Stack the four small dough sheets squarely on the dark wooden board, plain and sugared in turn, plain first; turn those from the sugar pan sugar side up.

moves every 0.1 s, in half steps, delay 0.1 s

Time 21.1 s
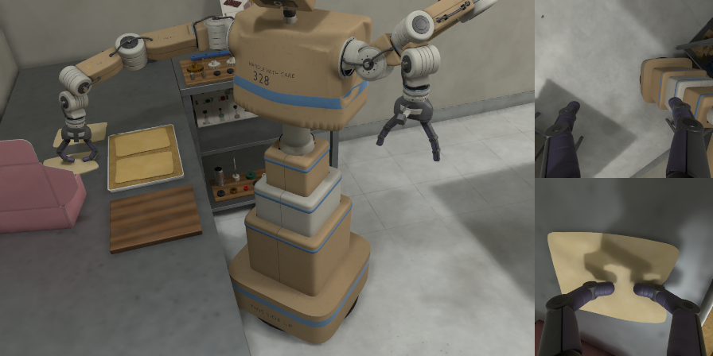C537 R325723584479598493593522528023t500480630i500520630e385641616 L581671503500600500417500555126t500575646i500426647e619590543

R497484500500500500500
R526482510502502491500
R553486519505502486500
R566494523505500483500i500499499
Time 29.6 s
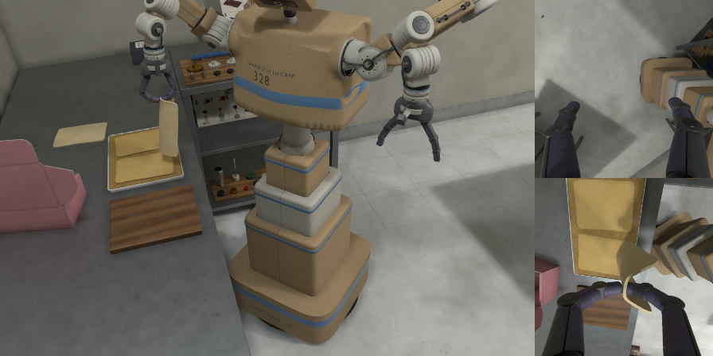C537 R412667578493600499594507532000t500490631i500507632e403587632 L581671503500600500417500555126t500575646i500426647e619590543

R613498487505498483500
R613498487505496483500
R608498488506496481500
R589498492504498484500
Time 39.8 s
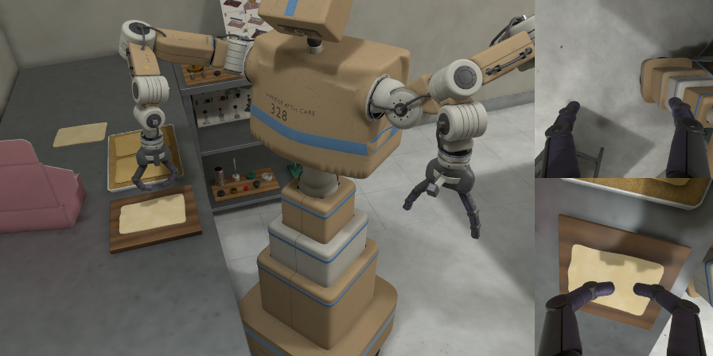C537 R412705520490599495589511545023t500480630i500520631e405615570 L582671437500600501423500564126t500575646i500426647e624590472

R531502526
R512500511
hold
hold
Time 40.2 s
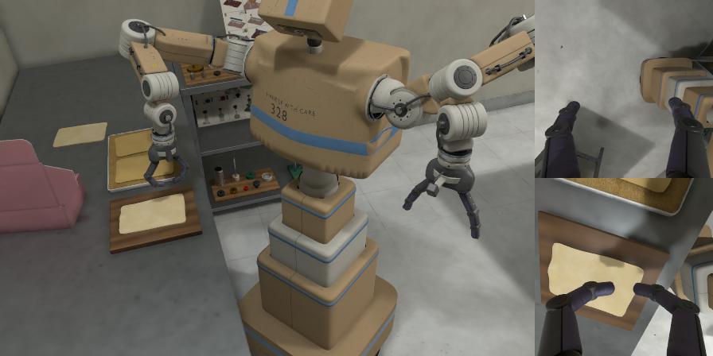C537 R417706524492600495587509549023t500480630i500520631e404615572 L582671437500600500423500564126t500575646i500426647e624590472

hold
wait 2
R500498500
hold
hold
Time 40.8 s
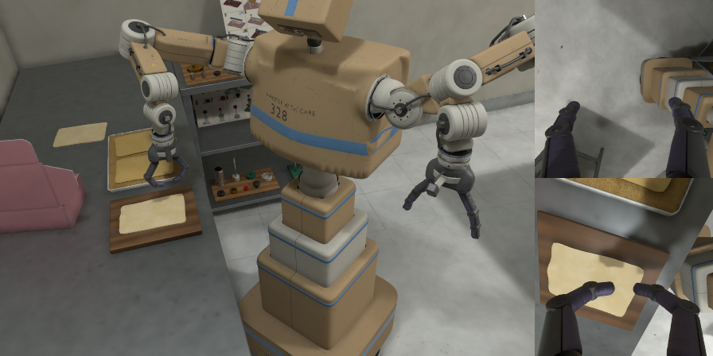C537 R417706524492600496587509549023t500480630i500520631e404615572 L582671437500600500423500564126t500575646i500426647e624590472

hold
B499498495
B497494481
B495489464
B493485454
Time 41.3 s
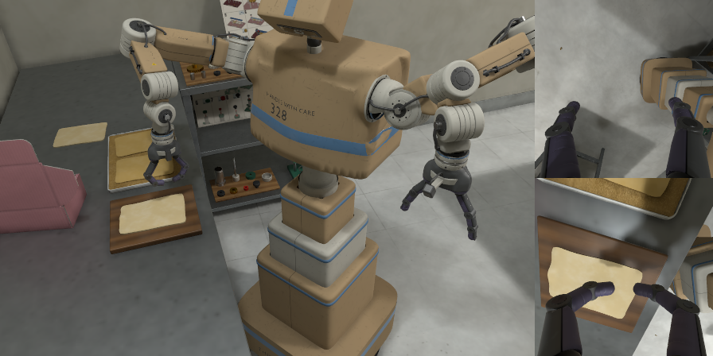C537 R416706527492600496588509547023t500480630i500520631e404615576 L579671436500600501425500566126t500575646i500426647e622590471

B493485454
B495489466
B498494482
B499494484
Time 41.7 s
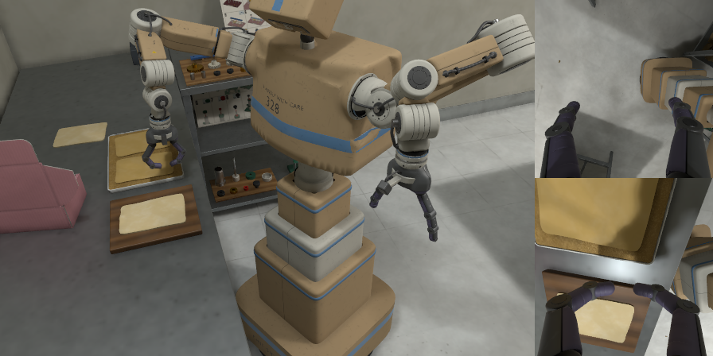C537 R411706548492600496593509535023t500480630i500520631e406615597 L562670438501600500434500575126t500575646i500426647e609590466

B500490472
B500484458
B499482453
B499484459
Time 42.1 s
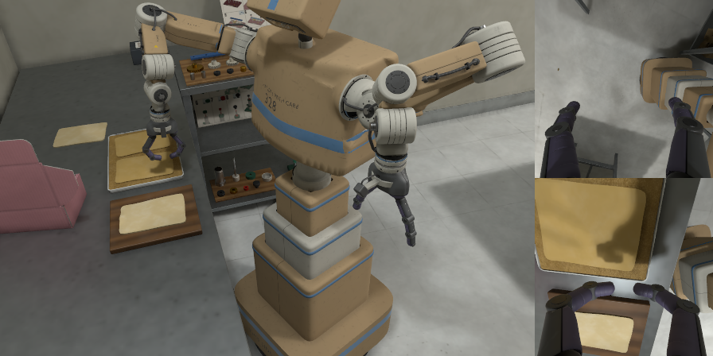C537 R408706560491600498596509527023t500480630i500520631e407615611 L549671437500600501440499580126t500575646i500426647e598590463

B500491475
hold
hold
hold
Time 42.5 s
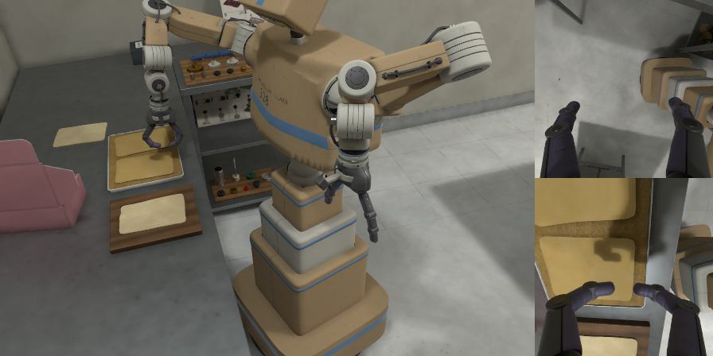C537 R406706575492600498598509519023t500480630i500520631e409615624 L536670441501600500447500585126t500575646i500426647e587590460

hold
hold
hold
hold
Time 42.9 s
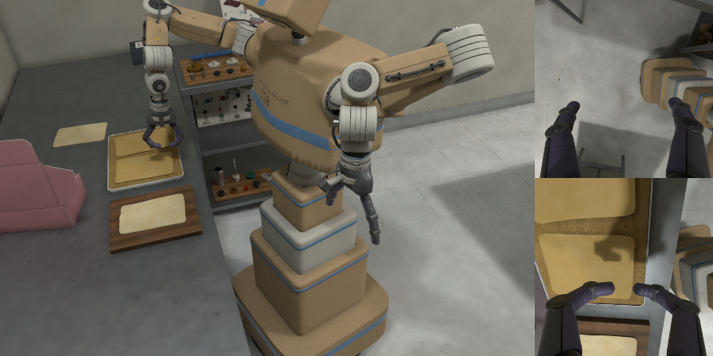C537 R406706574491600498598509519023t500480630i500520631e409615624 L536671440500600500447500585126t500575646i500426647e587590460

hold
R504526501
R506552500500498500500
R504556501
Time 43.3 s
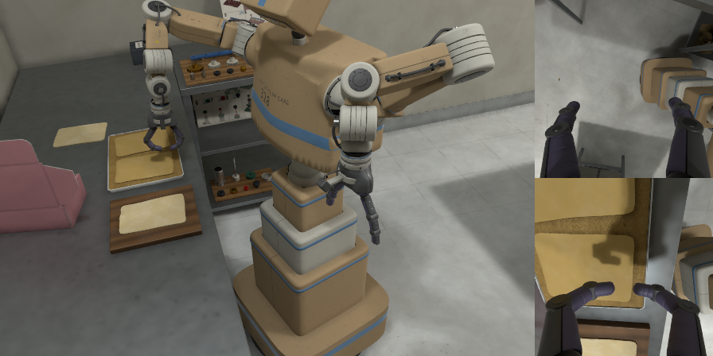C537 R406710574492600498598509520023t500480630i500520631e408616623 L536671440500600500447500585126t500575646i500426647e587590460

R503548503
R503534503
R501518501
R501510501
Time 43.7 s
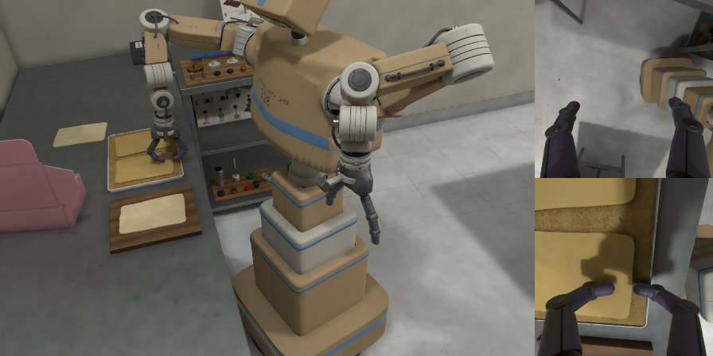C537 R407720573492600499598508520023t500480630i500520631e406623621 L536671440500600500447500585126t500575646i500426647e587590460

R499504501
R492500500
R484498499
R484496499499500504500
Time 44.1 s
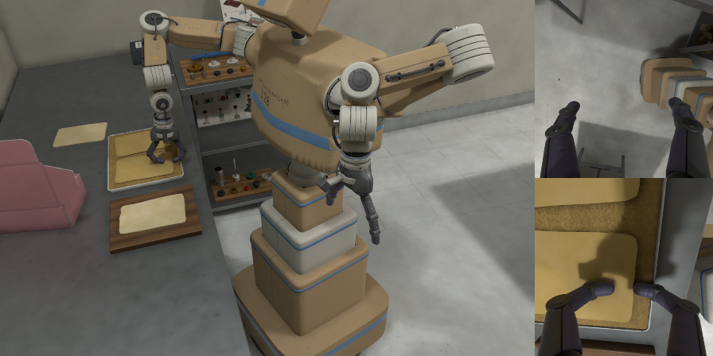C537 R405721573492600498598509520023t500480630i500520631e406624620 L536671440500600500447500585126t500575646i500426647e587590460

R484490499498500509500
R484484499498500509500
R487482499498500509500
R491486498498500509500
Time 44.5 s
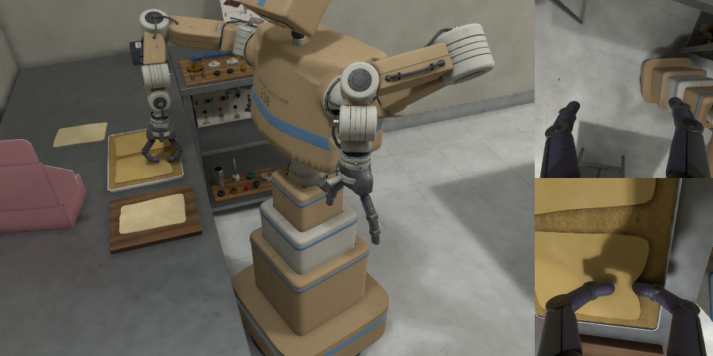C537 R402719572487599497597514520024t500480630i500520631e406623621 L536671440500600500447500585126t500575646i500426647e587590460

R494490500
R496494502499500504500
R496496502499500504500
R497496500499500504500
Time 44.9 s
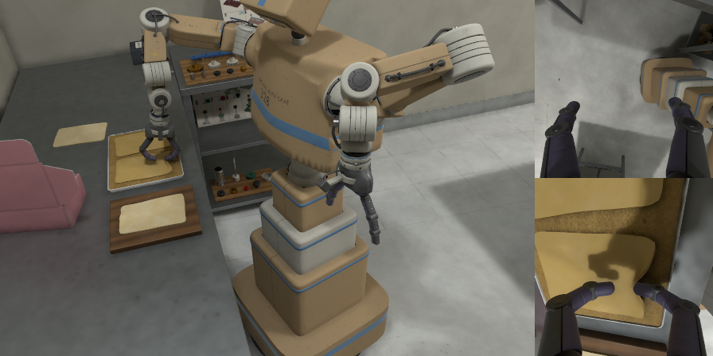C537 R400717572482598496596518520024t500480630i500520631e407622621 L536671440500600500447500585126t500575646i500426647e587590460

R497496500
R496496502500500503500
R499496501
R514496505503500494500
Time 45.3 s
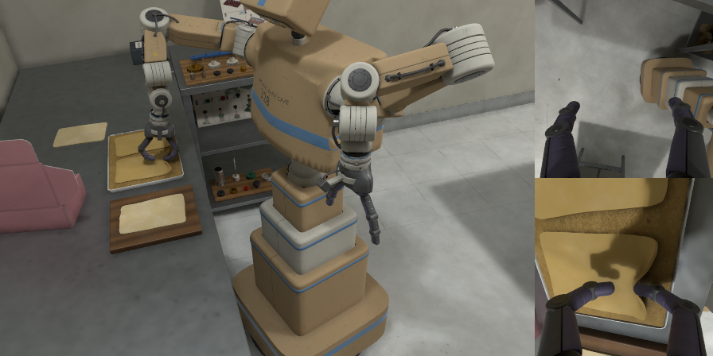C537 R399717572480598496596520520024t500480630i500520631e407622621 L536671440500600500447500585126t500575646i500426647e587590460

R530498509502500486500
R532506510502500486500e500500500
R526516507502500486500
R513516504
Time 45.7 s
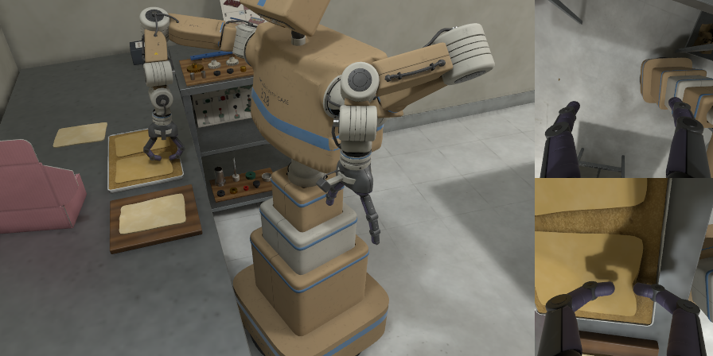C537 R405718573489599498597512520024t500480630i500520631e407622621 L536671440500600500447500585126t500575646i500426647e587590460

R500514503
R492506500
R487500499499500504500t500505500i500495500
R490498499
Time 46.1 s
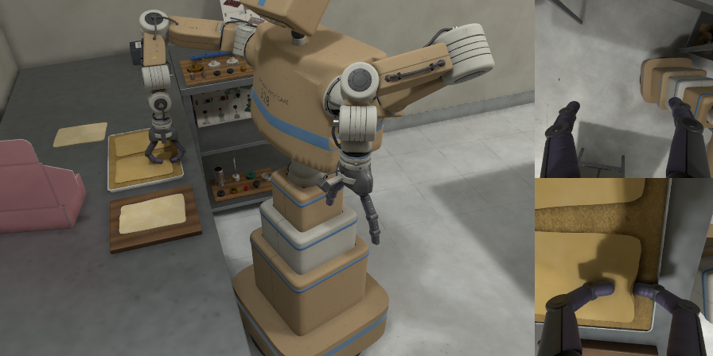C537 R404721573491600498598509520023t500480630i500520631e406624620 L536671440500600500447500585126t500575646i500426647e587590460

R497498500499500504500t500505500i500495500
R499496501499500504500i500495500
R500496503499500504500t500502500i500495500
R503496503499500504500t500502500i500495500
